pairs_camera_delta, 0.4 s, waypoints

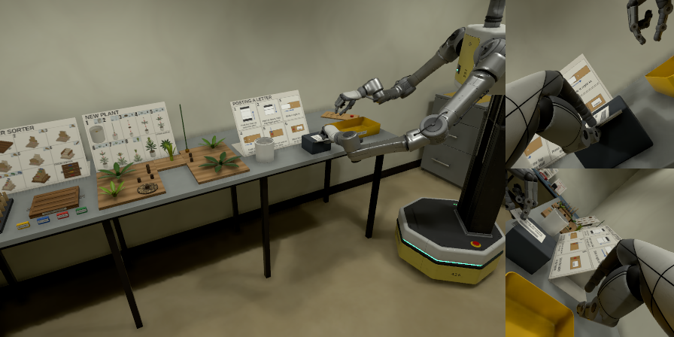R 490 -320 1873, -44 73 53, -88 -22 -43, 8, tips 16 33 134, 17 67 135, 7 47 80, -11 43 71. L 370 -149 1701, -23 37 90, 33 90 -29, 0, tips 17 -41 134, 17 -60 135, 7 -47 77, -11 -43 68. Base. Camera 1530, -5 -88 -47

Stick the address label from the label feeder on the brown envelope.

R: position x=+0 y=+0 z=-1 rotation rx=-0.2 ry=+0.2 rz=+0.2 grip=+1 thumb thumb_x=+0 thumb_y=+0 thumb_z=+0 index index_x=+0 index_y=+1 index_z=+0 middle middle_x=+0 middle_y=+0 middle_z=+0 ring ring_x=+0 ring_y=+0 ring_z=+0 | L: position x=+0 y=-3 z=-2 rotation rx=-0.2 ry=+0.2 rz=-0.4 thumb thumb_x=+0 thumb_y=-3 thumb_z=-1 index index_x=+1 index_y=+7 index_z=-2 middle middle_x=+0 middle_y=+0 middle_z=-5 ring ring_x=+0 ring_y=-1 ring_z=-4 | base forward=+0 left=+1 turn_left=+0.0
